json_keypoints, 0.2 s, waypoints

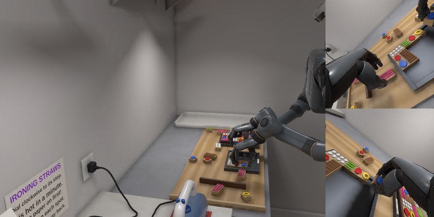R 444 -88 77, 22 3 -97, 97 7 23, 27, tips 17 25 124, 25 68 125, 6 68 125, -14 43 57. L 388 149 85, 1 2 -100, -100 2 -1, 42, tips 17 -17 124, 26 -76 125, 6 -76 124, -13 -40 66. Base. Camera 280 1515 709, 33 -91 -26, -94 -33 -3
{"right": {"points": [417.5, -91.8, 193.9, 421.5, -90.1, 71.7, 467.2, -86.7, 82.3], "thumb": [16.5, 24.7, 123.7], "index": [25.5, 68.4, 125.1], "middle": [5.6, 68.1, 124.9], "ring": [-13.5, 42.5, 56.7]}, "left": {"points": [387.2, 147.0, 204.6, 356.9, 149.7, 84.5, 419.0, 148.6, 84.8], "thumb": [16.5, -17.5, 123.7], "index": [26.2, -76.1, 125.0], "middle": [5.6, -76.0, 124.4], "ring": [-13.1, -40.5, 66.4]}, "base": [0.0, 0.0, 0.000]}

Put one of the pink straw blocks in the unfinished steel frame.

{"right": {"points": [422.9, -90.4, 170.4, 432.9, -88.2, 49.7, 464.6, -85.7, 56.8], "thumb": [17.6, 35.2, 121.5], "index": [25.5, 62.7, 124.0], "middle": [5.6, 62.3, 123.0], "ring": [-13.3, 41.8, 57.3]}, "left": {"points": [390.4, 145.9, 171.6, 360.4, 148.6, 51.4, 421.8, 147.4, 51.8], "thumb": [16.6, -17.6, 123.7], "index": [25.9, -76.2, 124.9], "middle": [5.6, -76.0, 124.3], "ring": [-13.2, -40.5, 66.5]}, "base": [0.1, 0.0, 0.000]}
